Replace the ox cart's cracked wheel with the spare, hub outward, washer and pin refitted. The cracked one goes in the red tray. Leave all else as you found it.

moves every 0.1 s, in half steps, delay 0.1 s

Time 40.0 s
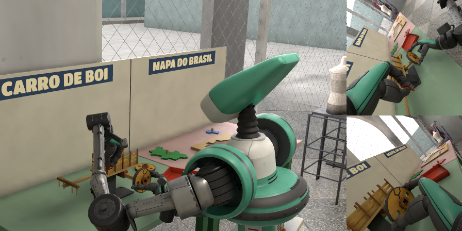C516 R480680654420508559557479580090t514493624i524599627m506598625r490543556l478542551e578696637 L451650619473594521443502418002t514462624i523448625m506443625r490457556l478458551e464649522

R530498551493486464500
R530498551491486465500
R530500551491486465500e549480551
R530498551491484465500
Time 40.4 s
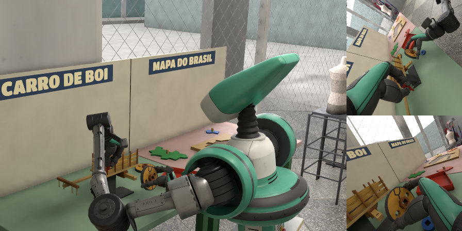C516 R487681665420534548540471587090t514493624i524599626m506598625r490543556l478542551e593693648 L451650619473594521443502418002t514462624i523448625m506443625r490457556l478458551e464649522

R529498552493484464500t502518503i499495501
R530498551493484464500
R529500549491486465500
R527500550490486464500
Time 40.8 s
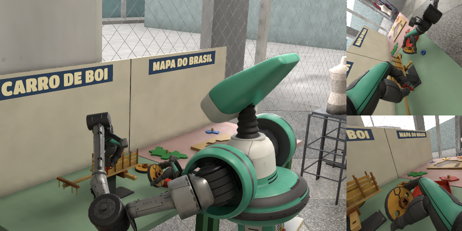C516 R493682675426557537522469592090t516493625i523599626m506598625r490543556l478542551e602687657 L451650619473594521443502418002t514462624i523448625m506443625r490457556l478458551e464649522

R527500550490486464500e527460550
R527500550493484464500
R527500550493484464500
R527500550490486464500
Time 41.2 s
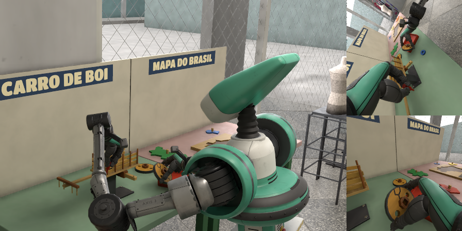C516 R499683684438574527506470595090t516493625i523599626m506598625r490543556l478542551e606681665 L451650619473594521443502418002t514462624i523448625m506443625r490457556l478458551e464649522

R526500549490486464500
R526502549493486464500
R527502550493484464500t499518503e513452539
R527502550491484465500e510452536
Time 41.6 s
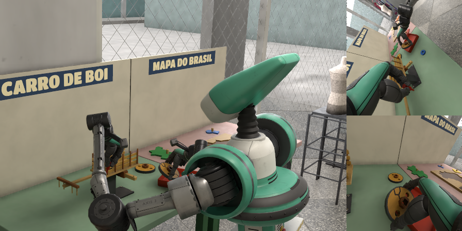C516 R505684695459590515487478597090t516493625i523599626m506598625r490543556l478542551e611670675 L451650619473594521443502418002t514462624i523448625m506443625r490457556l478458551e464649522

R524502550490484464500e502456533
R524502550490486464500e498460528
R524502550491486465500
R525508547493486467500
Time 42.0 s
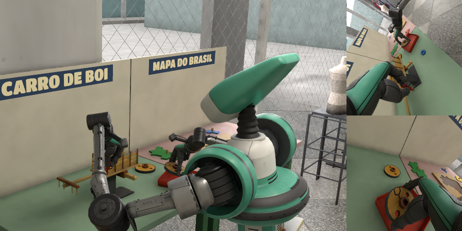C516 R511685705482598505473490596090t515493625i523599626m506598625r490543556l478542551e611661681 L451650619473594521443502418002t514462624i523448625m506443625r490457556l478458551e464649522

R522520544494486468500
R519530534494490474500
R510532521497494484500
R504526507
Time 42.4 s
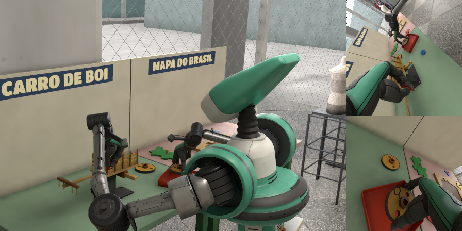C516 R516690712499600500465500594090t515493625i523599626m506598625r490543556l478542551e609658683 L451650619473594521443502418002t514462624i523448625m506443625r490457556l478458551e464649522

R501514502
hold
hold
hold
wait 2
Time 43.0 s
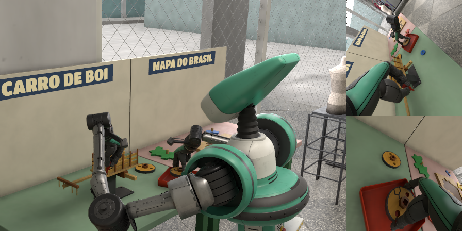C516 R516692712500600500464500593090t515493625i523599626m506598625r490543556l478542551e609659683 L451650619473594521443502418002t514462624i523448625m506443625r490457556l478458551e464649522

R500498497
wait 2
R500498500
Rt498517503m501488500
hold
R500506500
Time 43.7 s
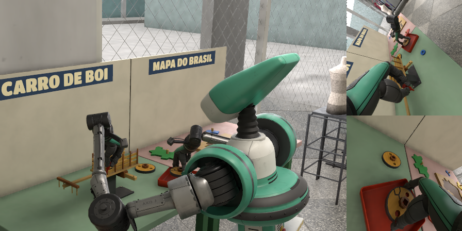C516 R516692712500600500464500593091t515493624i523599626m506598625r490543556l478542551e609659683 L451650619473594521443502418002t514462624i523448625m506443625r490457556l478458551e464649522

R500518500
R500530500
R502536499t501517503
R502532499
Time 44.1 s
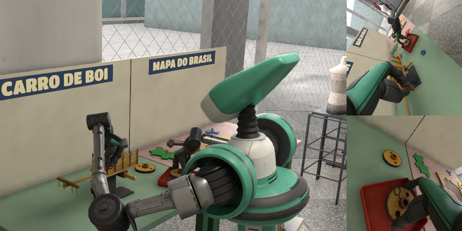C516 R516697712500600500464500593091t514492624i523599626m506598625r490543556l478542551e610660682 L451650619473594521443502418002t514462624i523448625m506443625r490457556l478458551e464649522

R500524500
R500514500
R500512500
hold
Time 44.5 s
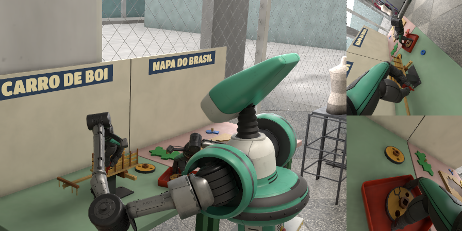C516 R516701712500600500464500593090t515493624i523599626m506598625r490543556l478542551e610661681 L451650619473594521443502418002t514462624i523448625m506443625r490457556l478458551e464649522

R502504499
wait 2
R502502499t500510502i500497500m500494500
R502500499t500501500i500499500m500499500
Rt500499500i500501500m500501500
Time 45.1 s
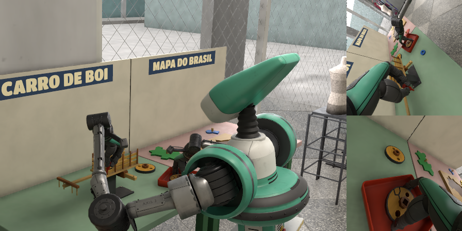C516 R516701712500600500464500593091t515492624i523598626m506598625r490543556l478542551e610661681 L451650619473594521443502418002t514462624i523448625m506443625r490457556l478458551e464649522

R500498500t500499500i500502500m500501500
Rt500499500i500502500m500502501
Rt500499499i500502499m500503500
Rm500503500
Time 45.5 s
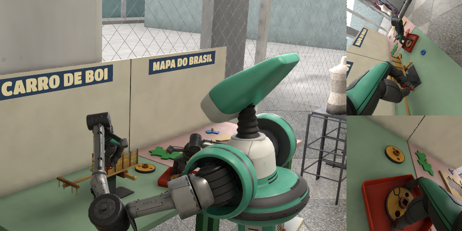C516 R516701712500600500464500593095t515490624i524600626m506600626r490543556l478542551e610661681 L451650619473594521443502418002t514462624i523448625m506443625r490457556l478458551e464649522

R500492500t500499500
R500482500t500499500
R500466500i500504499
R500452500i500506498m500504500r500500503l500499504
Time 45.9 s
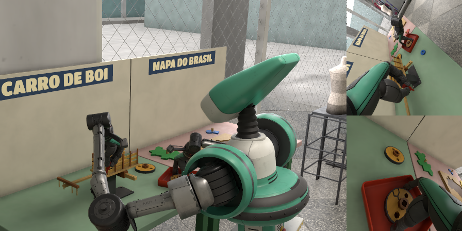C516 R516699712500600500464500593096t515488623i523598627m506603625r490543556l478542551e610661681 L451650619473594521443502418002t514462624i523448625m506443625r490457556l478458551e464649522

R485442513500506500500i500506498r500499504l500499503
R461440531500512500500r500498507l501498505
R436458552500520500500i501505499r500499504l500500503
R420482566500528500500r500501503l500500503
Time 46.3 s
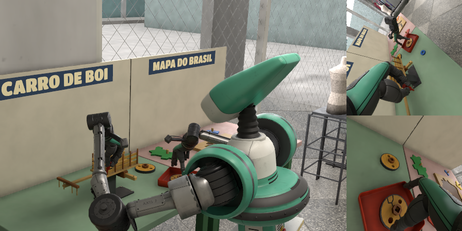C516 R513689715500600500468500595096t515488623i523601626m506606625r490541561l478540554e604661683 L451650619473594521443502418002t514462624i523448625m506443625r490457556l478458551e464649522

R411498571500530500500r500500502l500500502
R406502572500530500500r500500502
R409502572501532502500l500500501
R409504572501532502500r500499501l501500501
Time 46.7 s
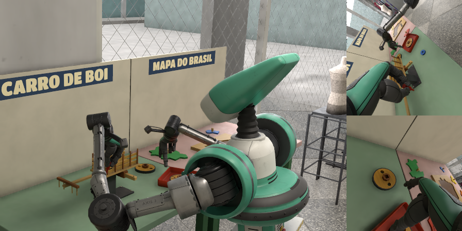C516 R495687729501600499487501599096t515488623i524606624m506606625r490541564l478540558e578663683 L451650619473594521443502418002t514462624i523448625m506443625r490457556l478458551e464649522

R417514566503528500500r500499501
R429526555503524500500r500499501
R455534536504516502500l500499501
R480536517504508502500
